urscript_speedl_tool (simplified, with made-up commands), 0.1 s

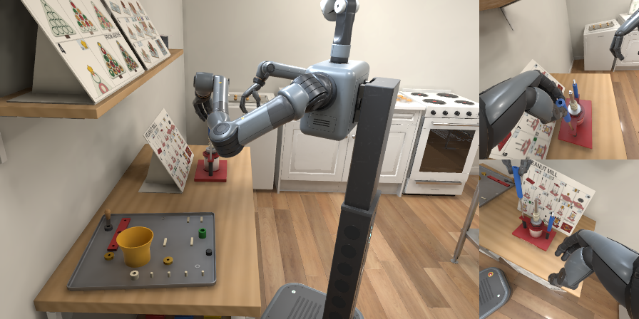R 78 467 1708, 21 94 -27, -98 21 -4, 40, tips 17 18 124, 26 75 125, 6 75 124, -15 75 121. L -116 429 1458, 30 93 21, 55 1 -83, 11, tips 17 -33 124, 25 -62 125, 6 -60 124, -13 -53 121. Base. Camera 739, 1 40 92, 100 -3 0

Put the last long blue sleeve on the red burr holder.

right: speedl(in_tool([0.000, 0.000, 0.000, 0.00, 0.00, 0.00]), a=5)
right: rq_move(149)
right: set_thumb([0.000, 0.000, 0.000])
right: set_index([0.000, 0.000, 0.000])
right: set_middle([0.000, 0.000, 0.000])
right: set_ring([0.000, 0.000, 0.000])
left: speedl(in_tool([-0.034, 0.000, 0.085, 0.00, 0.00, 0.00]), a=5)
left: rq_move(255)
left: set_thumb([0.011, -0.004, -0.010])
left: set_index([0.000, 0.010, -0.001])
left: set_middle([0.000, 0.000, 0.000])
left: set_ring([0.000, 0.000, 0.000])
set_base([0.000, 0.000, 0.00])
